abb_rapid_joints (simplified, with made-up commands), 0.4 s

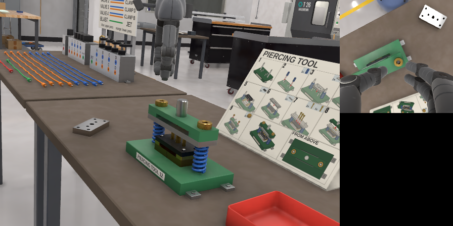R joints 126 31 -120 100 -74 27 85, 784 -182 220, 0 1 -100, 35 94 1, 37, tips 0 -31 176, 15 29 178, -15 29 178. Torso joints 674. Base. Camera 426 -1003 360, 41 87 -27, 91 -40 10
MoveAbsJ [125.8,30.9,-120.5,100.3,-73.9,27.4,85.5], v10, fine, tool0;
g_MoveTo 37.4;
Set_thumb [0.0,-30.8,176.2];
Set_index [15.2,29.1,178.3];
Set_middle [-15.2,29.1,178.3];
Set_torso [673.8];
Set_base [0.0,0.0,0.0];

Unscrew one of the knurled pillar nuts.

MoveAbsJ [125.6,30.5,-120.5,99.9,-73.9,27.5,85.4], v20, fine, tool0;
g_MoveTo 37.5;
Set_thumb [0.0,-30.8,176.1];
Set_index [15.2,29.4,178.3];
Set_middle [-15.2,29.4,178.3];
